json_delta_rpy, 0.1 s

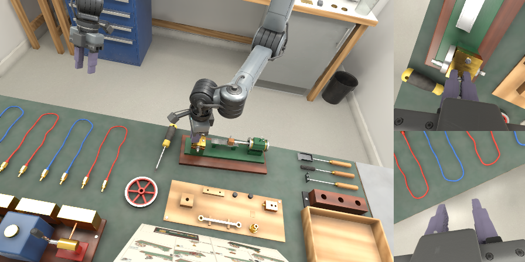R 358 -279 201, 42 0 -91, 0 -100 0, 40. L 381 159 99, 0 0 -100, 84 54 0, 8. Base. Camera 858 271 768, -60 -14 -79, -38 91 13

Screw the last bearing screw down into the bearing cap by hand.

{"left": {"grip": 0.00}}
